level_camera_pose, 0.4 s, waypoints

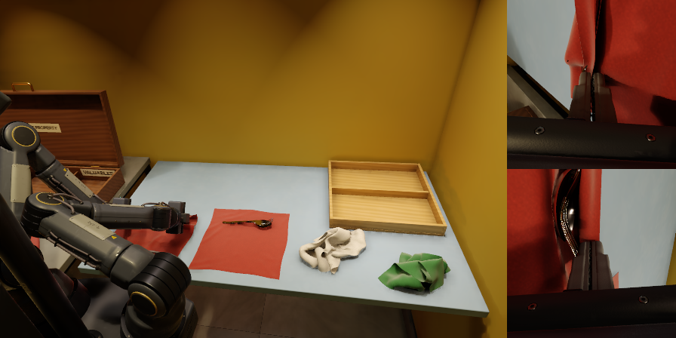R -314 826 923, 13 67 74, 11 -75 66, 1. L -523 827 960, 13 67 73, -11 74 -66, 2. Base. Camera 1634, -4 56 83, 100 7 0
R422707481513567574511425566001 L369707490513567573489574434002 B500500500

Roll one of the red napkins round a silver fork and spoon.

R422707481513567573512426566013 L369707490513567573489574434015
